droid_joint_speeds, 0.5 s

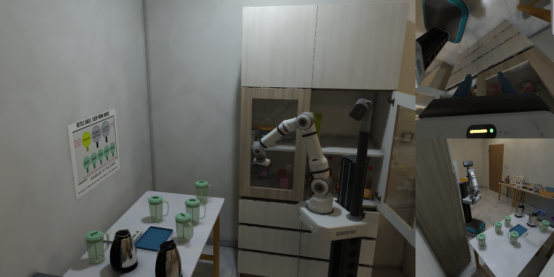R joints 46 13 118 -29 58 120, 280 -358 380, -36 -22 -91, 54 -84 -1, 59. Torso joints 600. Base. Camera 1146 1738 1255, -21 -94 -27, -98 22 -1

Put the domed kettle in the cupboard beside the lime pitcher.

[0.00, 0.00, 0.00, 0.00, 0.00, 0.00, 0.46, 0.000, 0.200, 0.017, 0.353]
